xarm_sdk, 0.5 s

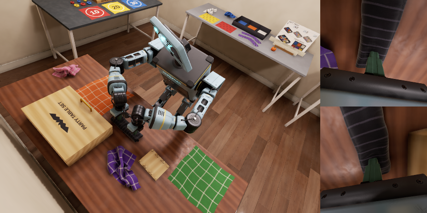R 603 -78 35, 0 -1 -100, 100 -1 0, 0. L 604 69 34, 1 0 -100, -100 0 -1, 0. Base. Camera 1048 412 1005, -58 -29 -76, -63 75 19
right.set_servo_cartesian([603.5, -77.6, 34.8, 179.8, 0.4, 89.3])
right.set_gripper_position(0)
left.set_servo_cartesian([603.8, 69.0, 34.5, -179.4, -0.1, -90.3])
left.set_gripper_position(0)
base.move(0.0, 0.0, 0.0)

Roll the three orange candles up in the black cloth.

right.set_servo_cartesian([580.9, -77.1, 33.1, 180.0, 0.4, 89.3])
left.set_servo_cartesian([581.7, 70.2, 32.4, -179.5, -0.2, -90.2])
left.set_gripper_position(3)
